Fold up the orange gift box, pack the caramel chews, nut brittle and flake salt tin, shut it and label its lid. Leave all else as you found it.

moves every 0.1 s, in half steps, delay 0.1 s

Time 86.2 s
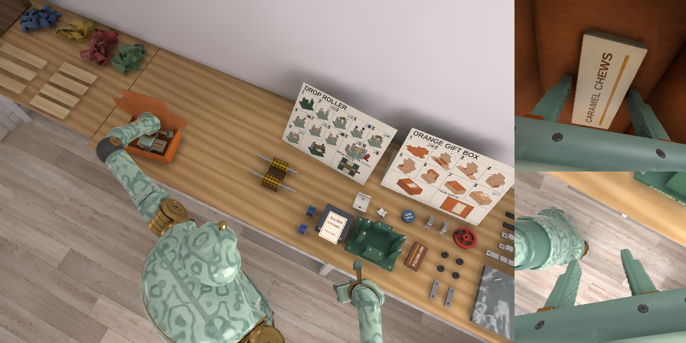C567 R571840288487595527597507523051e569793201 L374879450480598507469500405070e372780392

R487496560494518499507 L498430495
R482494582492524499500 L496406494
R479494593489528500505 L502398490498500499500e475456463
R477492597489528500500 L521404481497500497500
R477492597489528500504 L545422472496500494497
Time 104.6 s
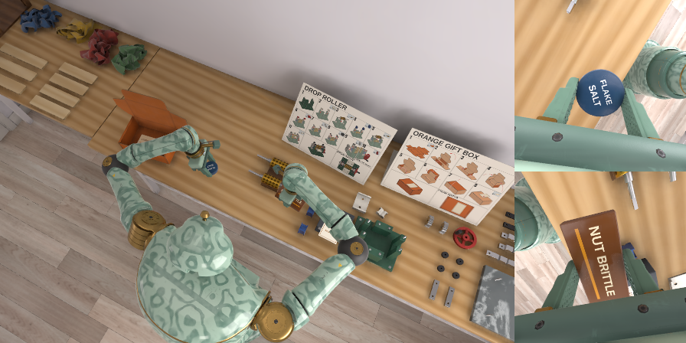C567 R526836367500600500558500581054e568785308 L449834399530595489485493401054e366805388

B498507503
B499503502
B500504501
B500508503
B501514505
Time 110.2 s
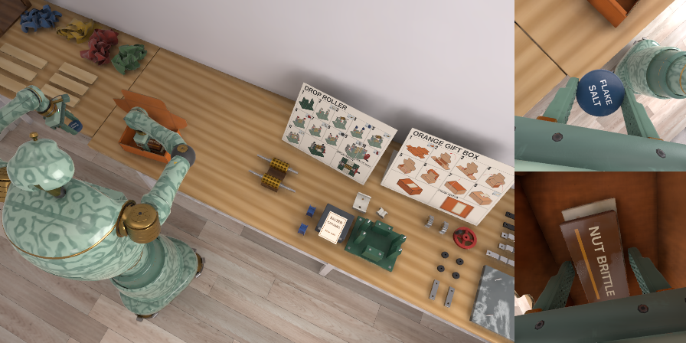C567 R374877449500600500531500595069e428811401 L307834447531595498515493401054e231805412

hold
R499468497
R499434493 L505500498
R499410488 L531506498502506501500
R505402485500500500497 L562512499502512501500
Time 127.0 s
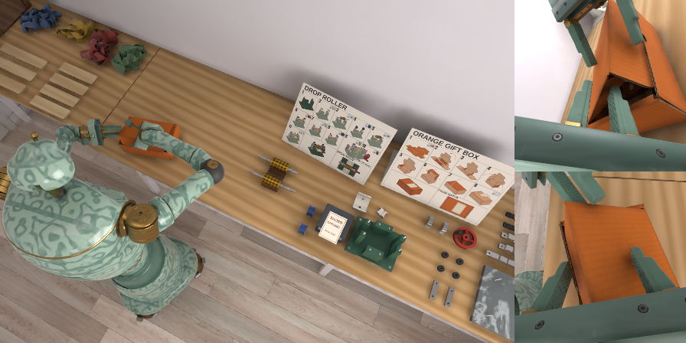C567 R364856446444574537531477592075e455812385 L345850451596522519487591461022e271861375

R498518490486500502500 L458490490
R499520488485500504500 L482496496
R498522490485500504500
R499522493488500503500
R499518493493500501500
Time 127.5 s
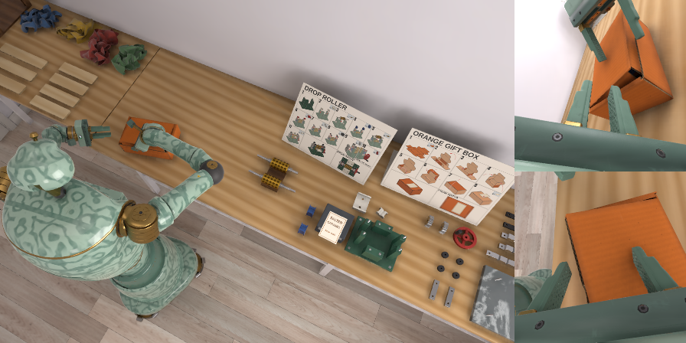C567 R364860444441576529532489594078e454814385 L337848450596522519487591461022e268861373

R498516495493500501500
R500510496
R499508497
hold
hold
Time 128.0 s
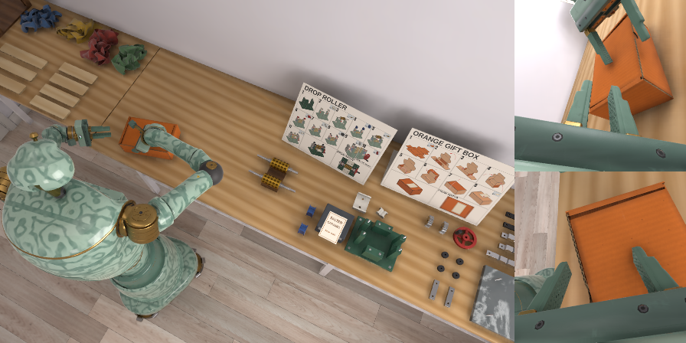C567 R364862443441576527532491594078e454814385 L337848450596522519487591461022e268860373

R499476497 L492498509493494506500
R503446497 L482498521485488513500
R527428499503500497500 L475496526480486520500
R554434497511498494500 L474496530477484523497
R580456498517496490500 L474494530477482523500
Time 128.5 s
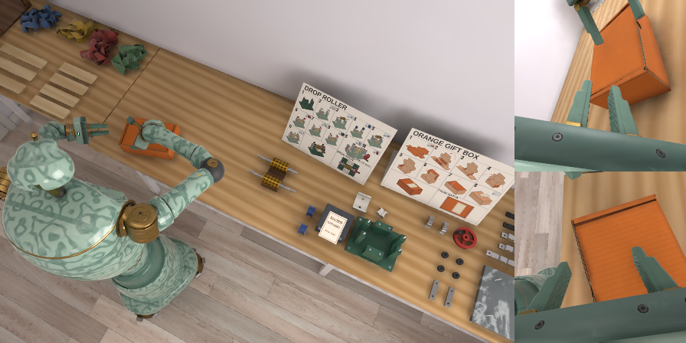C567 R367851443442577528531489594078e459807383 L333848454591535523481584450022e260857380

R596480496523496488497 L474494530477482523500
R603490495526496485500 L473494532477482523500
R605492496524496484497 L473496532477482523500e471464555
R604494498523496486500 L471496531476482524500e475460557
R604494498523496486500 L471494531476482524497
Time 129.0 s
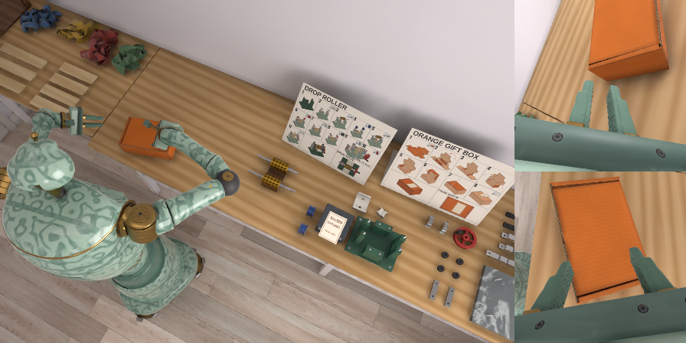C567 R394846442450575543525466590072e474803365 L326847463576558527475566429019e251847394

R604492498525496487500 L473494532477484523500
R600494496523496486497 L473496532477484523500
R589494496521496487500 L473496532477482523500
R571496496517498490500 L473494532477482523500
R542496499511500494500 L473494532476482524500
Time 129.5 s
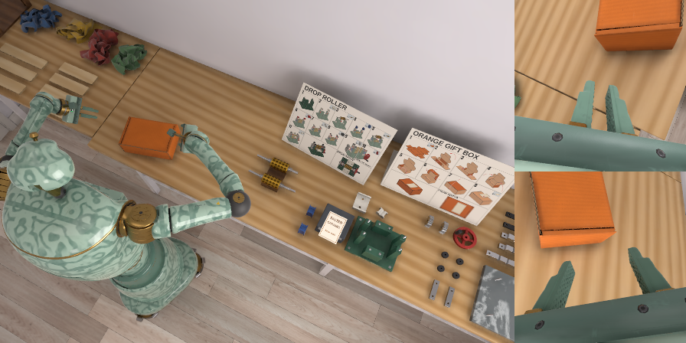C567 R420845442456570557516444581069e481801347 L319846472557579523477542412016e247833410

L471496531476482524497
L471496531477484523500
L473494532477484523500
L474494530477482523500
L474496530477482523500
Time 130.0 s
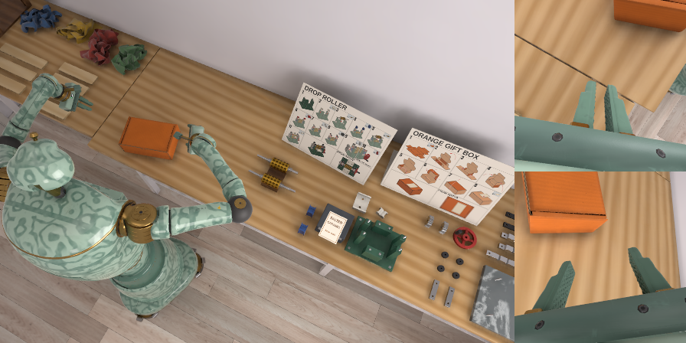C567 R424844442458569559515441579069e481801346 L312845480537592512484519403013e250822421

L477496527478486521500
L481496522484488517500
L491496511492492509500
L495498502
hold
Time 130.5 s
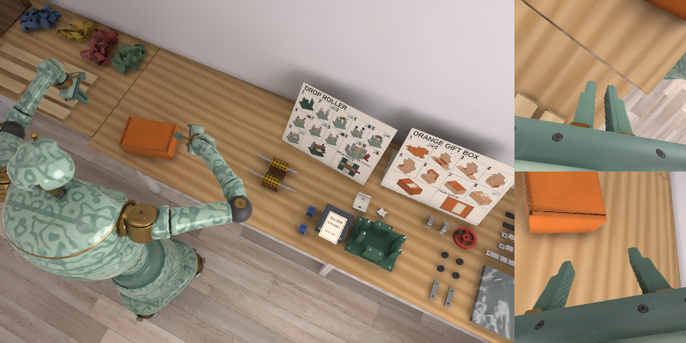C567 R424844442458569559516441580069e481801346 L306844486521598499496500400013e256813430

hold
hold
B499496494
B496489484
B493481473
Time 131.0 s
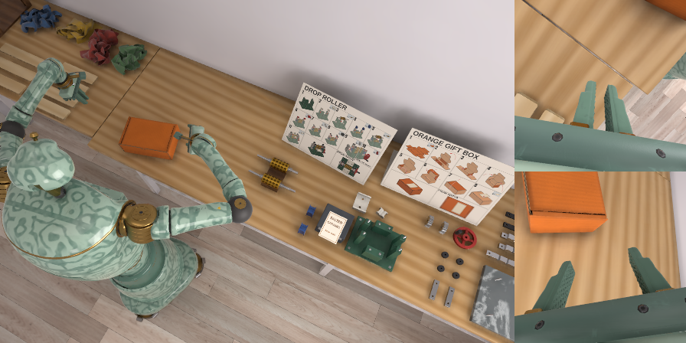C567 R425844440459569559516441579069e483801341 L308844486521598499494500400013e260813430

B490473462
B487467453
B485462446
B484458440
B482455435
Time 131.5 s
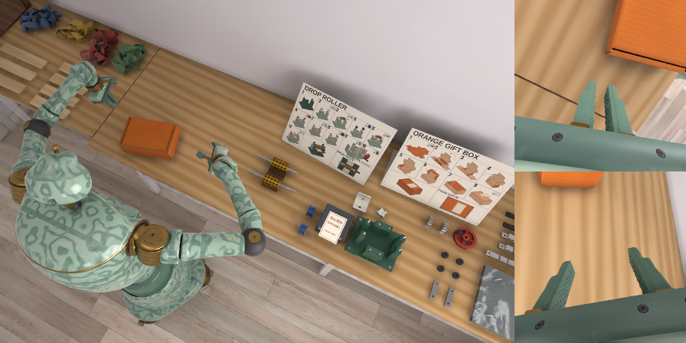C567 R457844413469569566530441575069e497801303 L349844478521598495477500403013e295813431

B481454433
B482453434
B483455436
B484459441
B485463447
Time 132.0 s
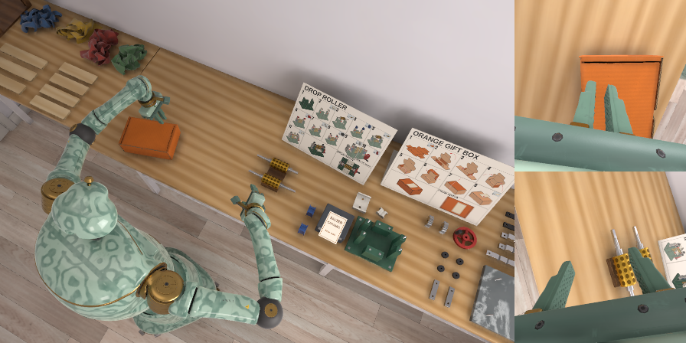C567 R490844370484569571546441567069e505800259 L400844457519598491456500410013e331813425

B488468455
B491475464
B494482475
B497490487
hold
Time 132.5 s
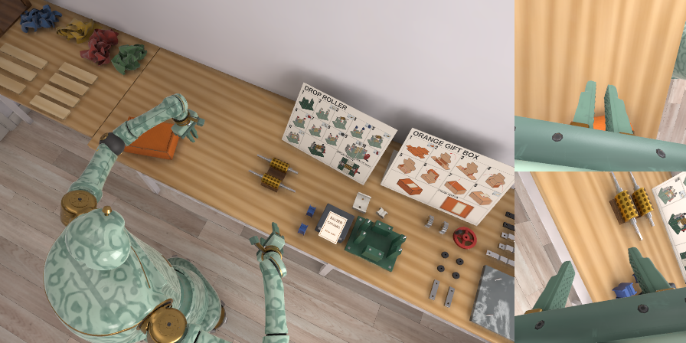C567 R507844335496568573556441559069e504801223 L432844435517598488442500418013e360813415

hold
hold
hold
hold
hold
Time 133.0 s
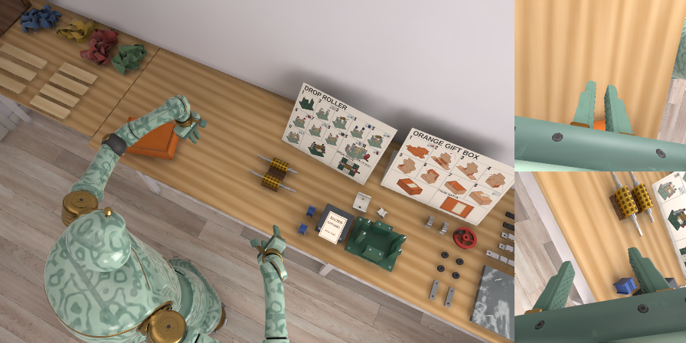C567 R507844334496569573556441559069e504801223 L432844435517598488442500418013e360813415

hold
R528498491502500495500
R561496481507498488497
R584494473510496482500
R593494471511498481500
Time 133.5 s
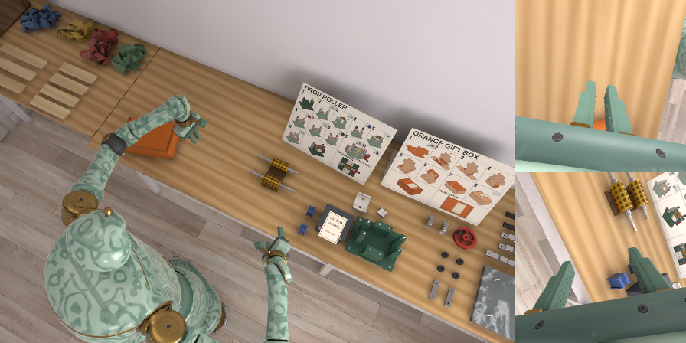C567 R516844332499566575552436557066e503800220 L432844435517598488442500418013e360813415

R599494469511498479500
R601492470511498479496
R601492470511498479500
R599494469511498479500
R598496471510496478500
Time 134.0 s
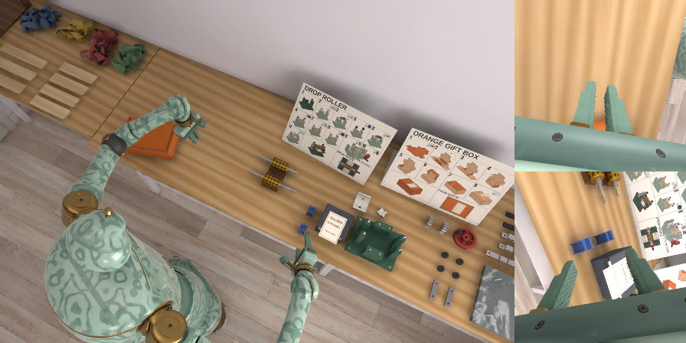C567 R543842324509557582537422550062e501802218 L432844435517598488442500418013e360813415

R597500477510496478500
R583522499510498482500
R564548524507500488497
R539560541e507538569
R516554542
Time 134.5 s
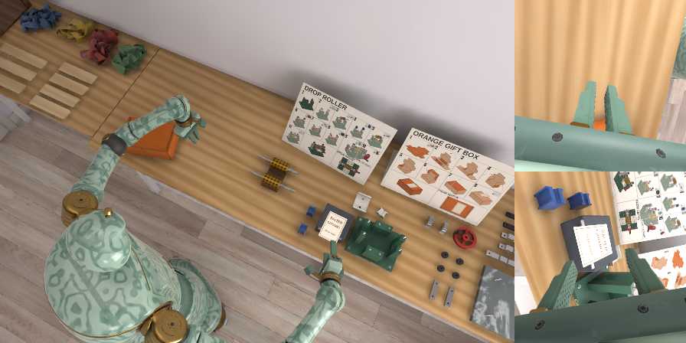C567 R565849324514548586523414544059e503813232 L432844435517598488442500418013e360813415

R503532528
hold
hold
hold
hold
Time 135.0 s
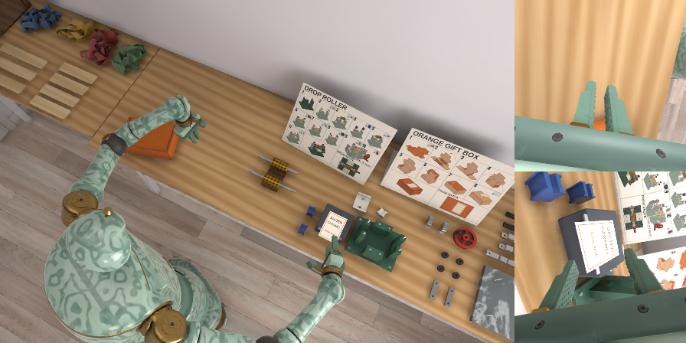C567 R567855329515548586523414544059e503815236 L432844435517598488442500418013e360813415

hold
R496512509501504498500
R495524522501506498500
R498526530500504500500
R502522531
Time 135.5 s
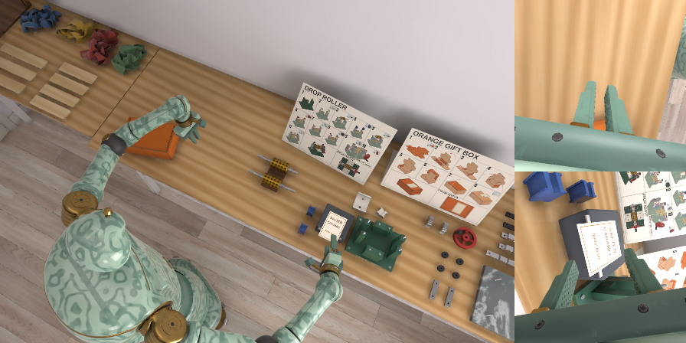C567 R566858332518548586524413544059e503817239 L432844435517598488442500418013e360813415

R503516528
R502512521
R502506510
R501500503
hold
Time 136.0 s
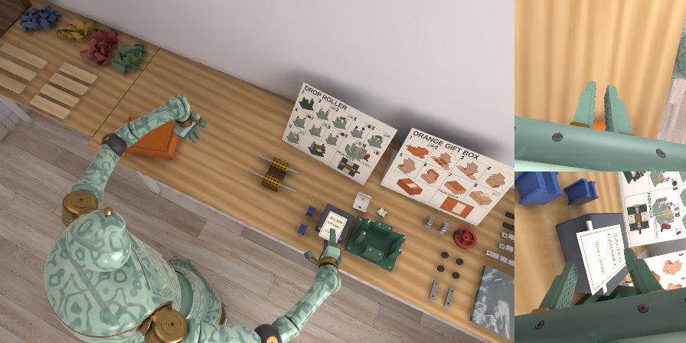C567 R567862338518548586524413544059e503819245 L432844436517598488442500418013e360813415

R498498499500500500460
R498498499500500500460
R500498500500500500462
R501498503
hold
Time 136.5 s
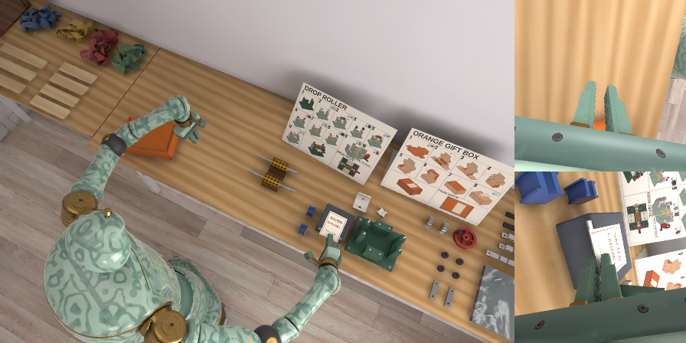C567 R567861337518548586524413544000e503819244 L432844435517598488442500418013e360813415

hold
hold
R493500490 L516500498
R484492476 L529500498
R478484460 L535498496
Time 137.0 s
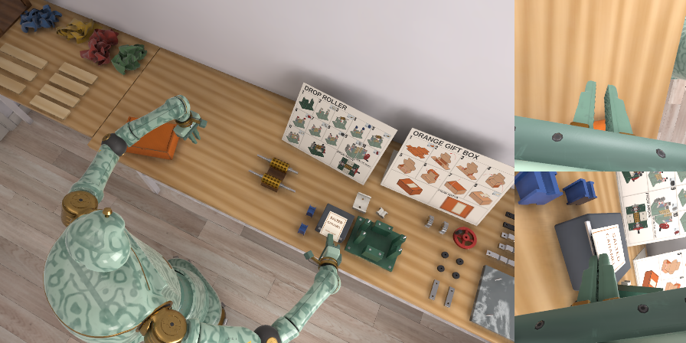C567 R566861336518548586524413544000e503818240 L434844435517598488442500418013e363813414

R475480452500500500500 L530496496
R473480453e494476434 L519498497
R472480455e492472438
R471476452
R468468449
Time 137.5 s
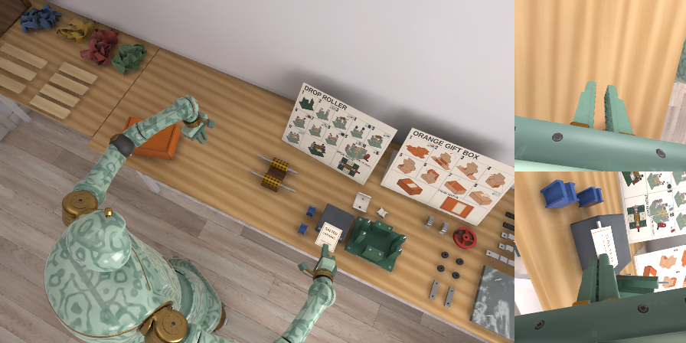C567 R559856324519548585524413544000e501812223 L440844435517598488442500418013e367812414

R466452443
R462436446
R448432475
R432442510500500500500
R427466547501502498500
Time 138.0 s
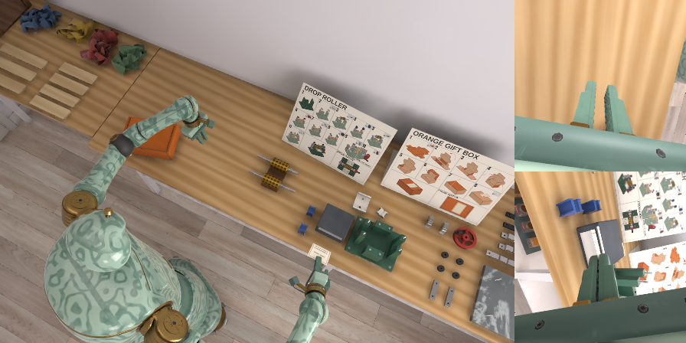C567 R548842313519548585524413544000e496800207 L440844435517598488442500418013e367813414

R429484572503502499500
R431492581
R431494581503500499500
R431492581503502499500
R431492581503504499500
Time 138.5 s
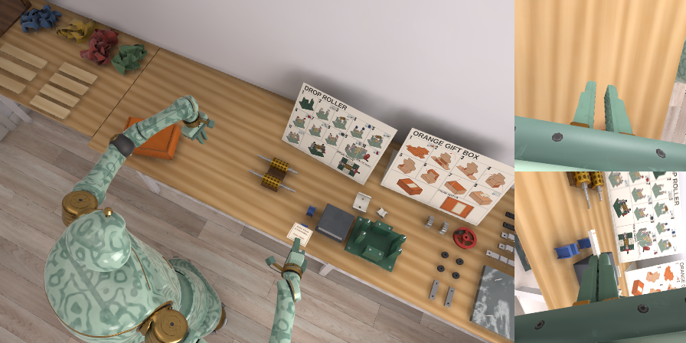C567 R529838332520547586524413542000e500805217 L440844435517598488442500418013e367813414

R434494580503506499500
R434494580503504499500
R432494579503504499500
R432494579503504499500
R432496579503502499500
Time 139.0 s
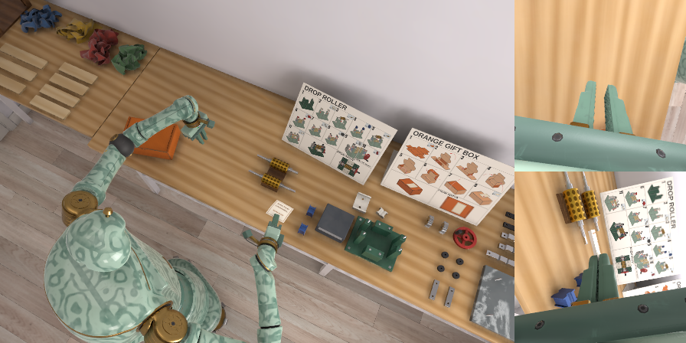C567 R510837355524545586525412540000e501820238 L440844435517598488442500418013e367812414

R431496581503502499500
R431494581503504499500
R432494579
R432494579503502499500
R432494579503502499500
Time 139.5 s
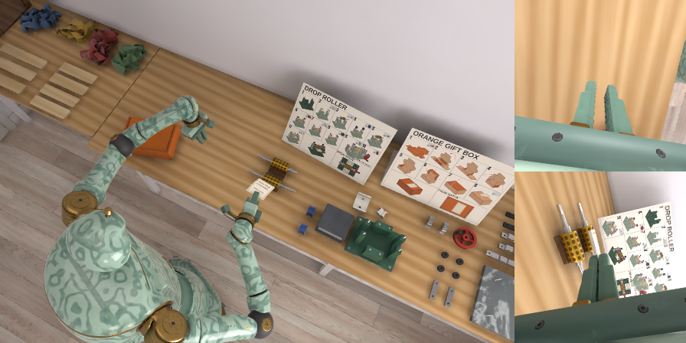C567 R491836377526543586525411538000e495830265 L440844435517598488442500418013e367812414

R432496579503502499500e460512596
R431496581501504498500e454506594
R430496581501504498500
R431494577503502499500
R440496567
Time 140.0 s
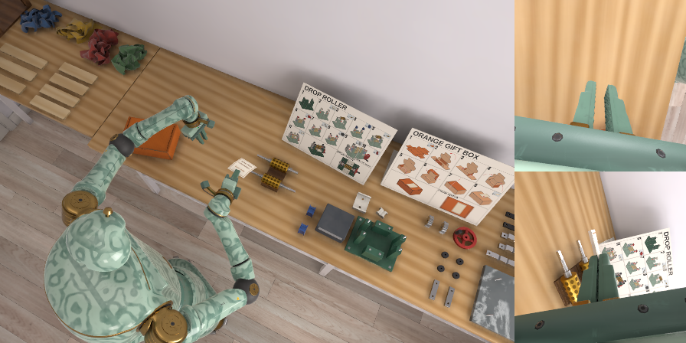C567 R473834399529542586525410536000e481832290 L440844435517598488442500418013e367812414

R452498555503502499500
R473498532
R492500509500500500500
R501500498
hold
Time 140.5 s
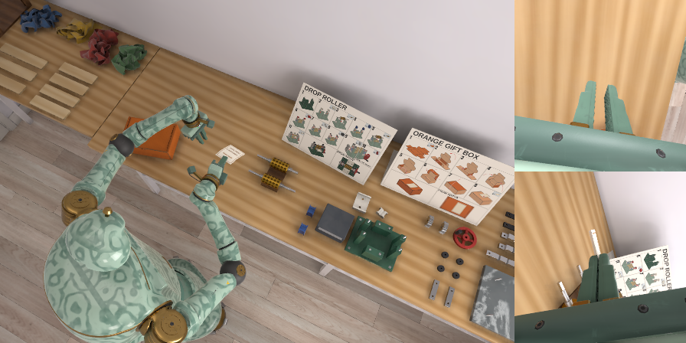C567 R464834409530541586524409534000e475831298 L440844435517598488442500418013e367812414

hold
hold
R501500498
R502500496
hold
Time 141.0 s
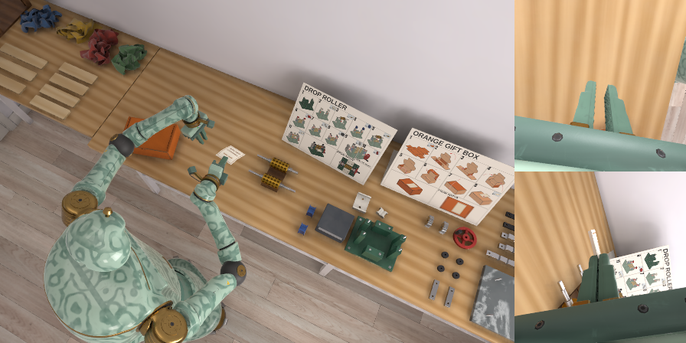C567 R464834409530541586524409534000e475831297 L440844435517598488442500418013e367812414

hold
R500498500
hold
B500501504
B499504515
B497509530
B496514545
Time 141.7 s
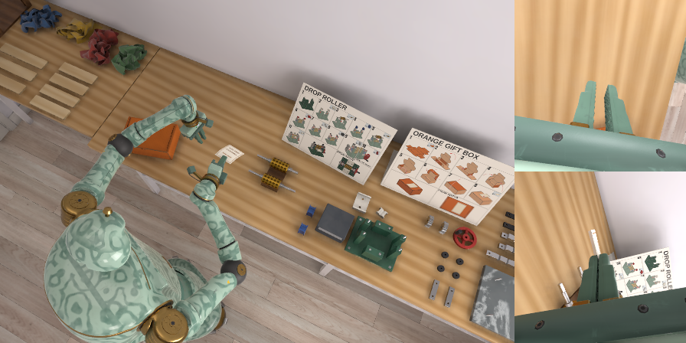C567 R460834412527541587524409535000e473831303 L435844437517598489445500417013e360812414

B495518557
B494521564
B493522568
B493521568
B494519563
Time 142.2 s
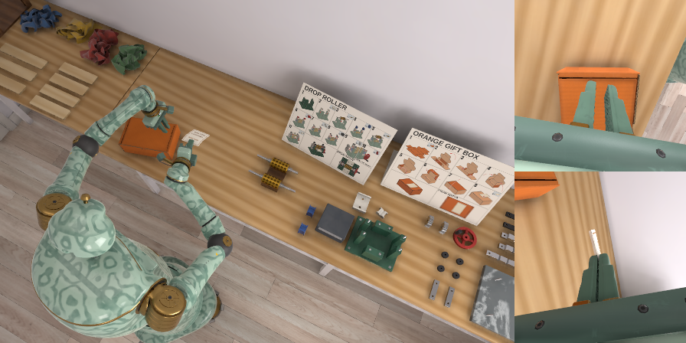C567 R419834432506541591515409540000e457831329 L388844451520598493465500406013e320812410

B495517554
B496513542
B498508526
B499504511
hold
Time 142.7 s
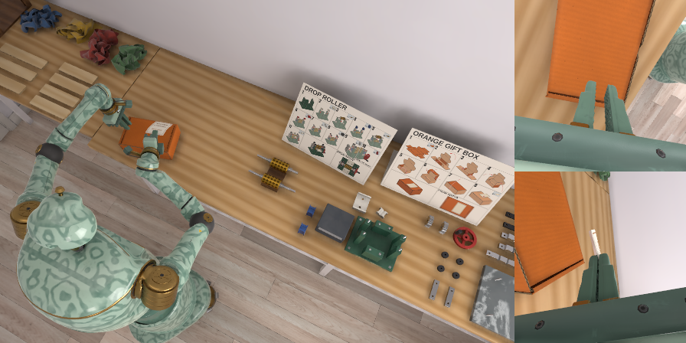C567 R389834440492541591508409541000e445831342 L356844453521598496481500402013e299813404

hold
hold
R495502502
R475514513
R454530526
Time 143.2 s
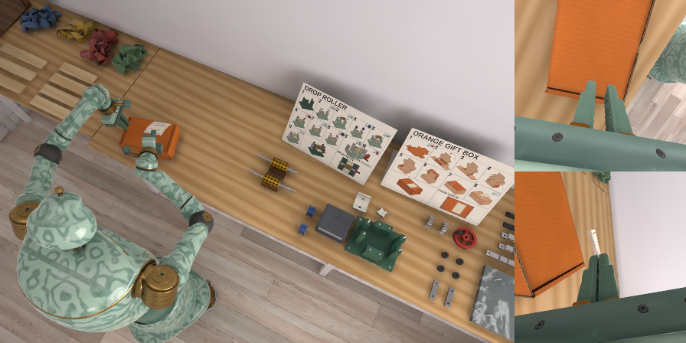C567 R389834440492541591508409541000e445831342 L356844453521598496481500402013e299812404

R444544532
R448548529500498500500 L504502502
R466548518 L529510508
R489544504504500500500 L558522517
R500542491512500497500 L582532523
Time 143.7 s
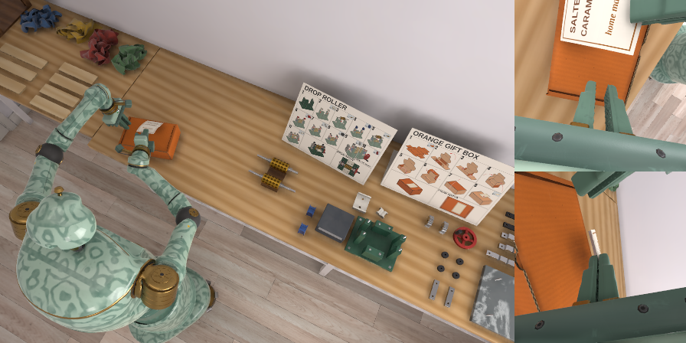C567 R377847447492540591508409541000e432831345 L360846455521598496481500402013e306813405

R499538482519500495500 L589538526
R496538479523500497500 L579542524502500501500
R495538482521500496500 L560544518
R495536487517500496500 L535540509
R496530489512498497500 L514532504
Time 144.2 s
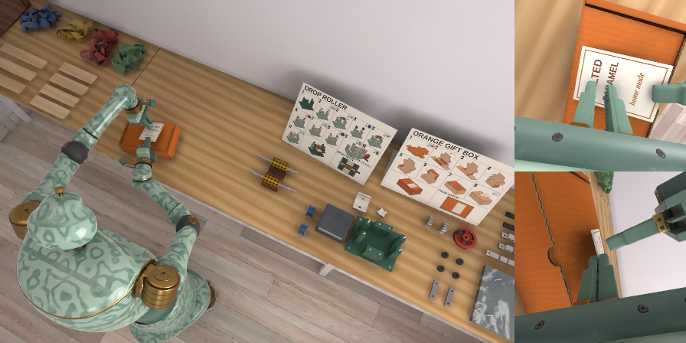C567 R377857443493524597505403525000e430840338 L380857461520598495481499402013e327812405

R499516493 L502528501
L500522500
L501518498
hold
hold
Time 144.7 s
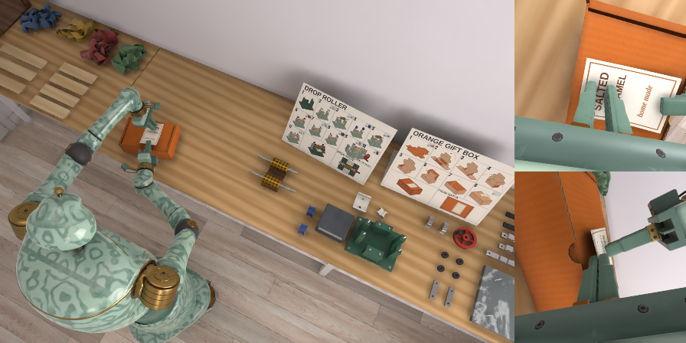C567 R376860442492520598503402520000e430841337 L381861462521598497481501402013e328813405

R499496497500500500510 L499516497
R500492496500502500509
R497498481
R496496465499500502504
R499490454e526518476
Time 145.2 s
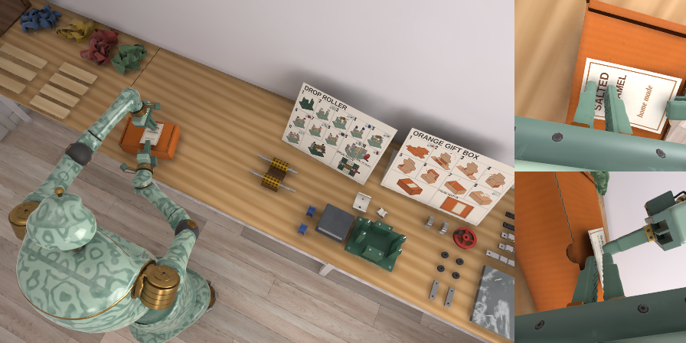C567 R376859439493520598504402520008e432843334 L381861462521598497481501402013e327813405

R508480447500500500518 L500512496497500501508
R535464454 L498492484
R561450466500500500514 L495470467498500499509
R578444476 L488472442
R585448481501500498510e580480483 L484494423
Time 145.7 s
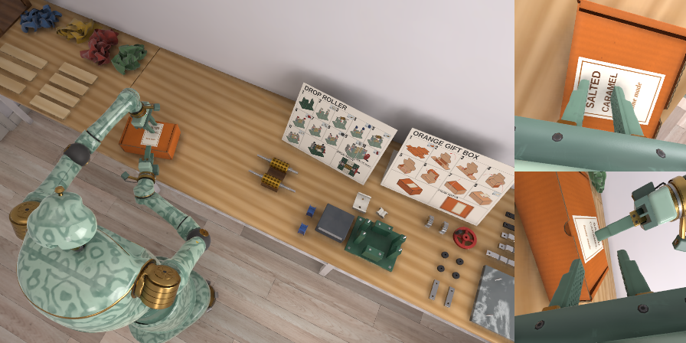C567 R383852428493520598504402521044e443846329 L380858459521598496481501402029e324815405

R590456489e582474483 L487516444
R595464498500500500509e578470482 L495526476
R598470501e575468478 L499526493
R594470500502500501507e571464477 L499520497
R582472497 L499514497
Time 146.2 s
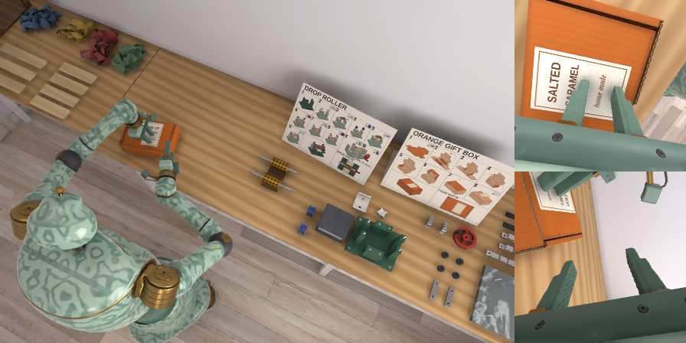C567 R410841426493520598504402521070e468837322 L378861447521598496481501402029e314822402

R565478500
R536488503
hold
R502500501
hold
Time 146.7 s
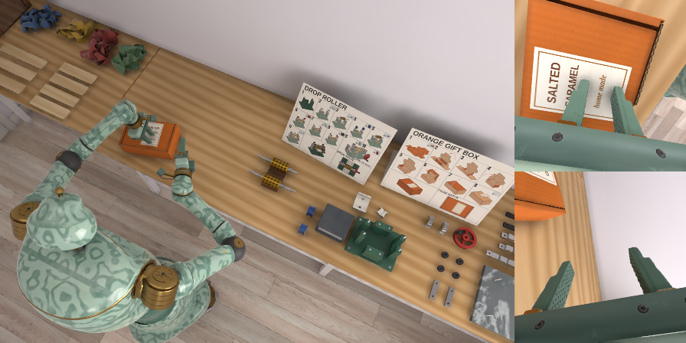C567 R421837425492520598504402520070e474833319 L378861447521598497481501402029e314823402

L498510499
R499500502 L496486498
L492460499497500501510
L471436501
L447432501500500500512
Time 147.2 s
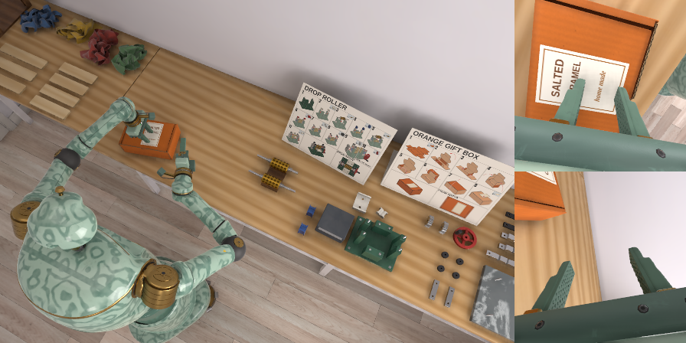C567 R422837426493520598504402520070e474833319 L375854448521598496481500402039e311819404

L427444503
L415456504499500502511
L411462504
L411464503498500499508
L423468501
